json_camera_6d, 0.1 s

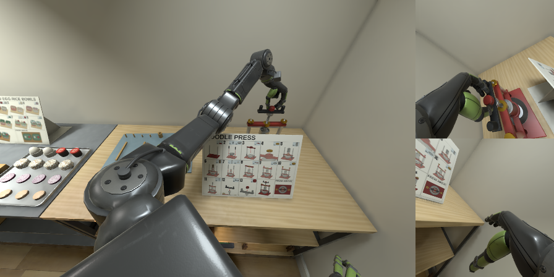R 354 405 409, 46 35 82, 64 -77 -3, 96, tips 15 -12 123, 21 106 124, 4 106 125, -13 107 122, -28 104 102. L 308 -153 657, 0 74 68, -99 12 -12, 27, tips 15 -26 124, 24 -68 125, 7 -68 125, -9 -40 66, -21 -39 59. Base. Head 51 43. Camera 647, 0 -74 -68
{"right": {"position": [0.354, 0.405, 0.409], "rotation": [-0.615, -0.539, 0.576, 0.642, -0.766, -0.031], "gripper": 0.096, "thumb": [0.015, -0.012, 0.123], "index": [0.021, 0.106, 0.124], "middle": [0.004, 0.106, 0.125], "ring": [-0.013, 0.107, 0.122], "little": [-0.028, 0.104, 0.102]}, "left": {"position": [0.308, -0.153, 0.657], "rotation": [0.167, 0.667, -0.727, -0.986, 0.116, -0.119], "gripper": 0.027, "thumb": [0.015, -0.026, 0.124], "index": [0.024, -0.068, 0.125], "middle": [0.007, -0.068, 0.125], "ring": [-0.009, -0.040, 0.066], "little": [-0.021, -0.039, 0.059]}, "base": [0.000, 0.000, 0.000], "head": [0.895, 0.742]}

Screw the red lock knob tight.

{"right": {"position": [0.354, 0.405, 0.409], "rotation": [-0.615, -0.540, 0.575, 0.643, -0.765, -0.031], "gripper": 0.096, "thumb": [0.015, -0.012, 0.123], "index": [0.021, 0.106, 0.124], "middle": [0.004, 0.106, 0.125], "ring": [-0.013, 0.107, 0.122], "little": [-0.028, 0.104, 0.102]}, "left": {"position": [0.307, -0.152, 0.656], "rotation": [0.455, 0.601, -0.657, -0.890, 0.311, -0.333], "gripper": 0.027, "thumb": [0.016, -0.026, 0.124], "index": [0.024, -0.067, 0.125], "middle": [0.007, -0.068, 0.125], "ring": [-0.009, -0.040, 0.065], "little": [-0.021, -0.039, 0.059]}, "base": [0.000, 0.000, 0.000], "head": [0.892, 0.741]}
